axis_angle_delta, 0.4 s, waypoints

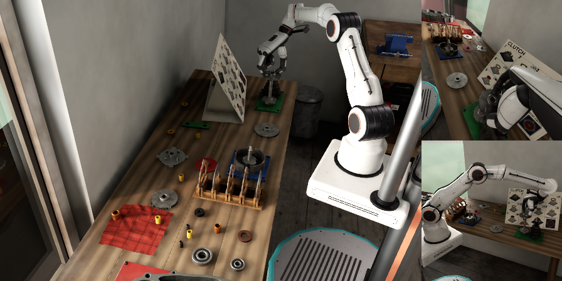R 553 -349 167, -18 13 -98, 64 77 -1, 13, tips 25 42 155, 25 90 157, 9 64 89, -14 61 79, -31 59 72. Base. Camera -31 1226 1008, 40 -70 -59, -86 -51 1

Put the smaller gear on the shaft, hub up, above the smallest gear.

position: 0.0 -0.1 -4.7; gripper: 0.0; thumb: 0.2 1.7 -0.8; index: 0.3 -1.7 -0.9; middle: 0.0 -0.1 0.0; ring: 0.0 0.0 0.0; little: 0.1 0.0 0.1
base: 0.0 0.0 0.0
